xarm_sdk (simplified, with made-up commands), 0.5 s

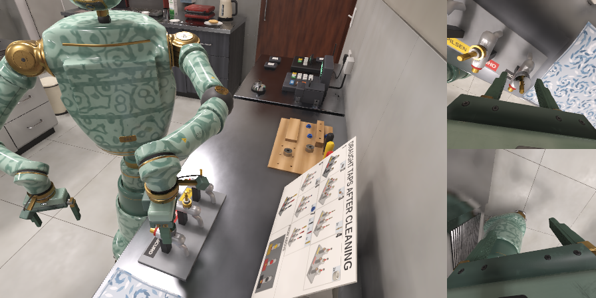R 327 -250 822, 0 0 -100, 0 -100 0, 110. L 588 118 1023, 0 0 -100, 97 -22 0, 58. Base. Camera 987 142 1561, -76 20 -61, 24 97 2
right.set_servo_cartesian([327.3, -250.0, 822.3, 180.0, 0.1, 0.0])
right.set_gripper_position(850)
left.set_servo_cartesian([588.4, 118.4, 1022.8, -179.8, 0.2, 77.1])
left.set_gripper_position(451)
base.move(0.0, 0.0, 0.0)

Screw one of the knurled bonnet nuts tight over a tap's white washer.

right.set_servo_cartesian([327.2, -249.9, 822.4, 180.0, 0.1, 0.0])
left.set_servo_cartesian([588.9, 118.8, 1022.8, -179.8, 0.2, 76.1])
left.set_gripper_position(196)
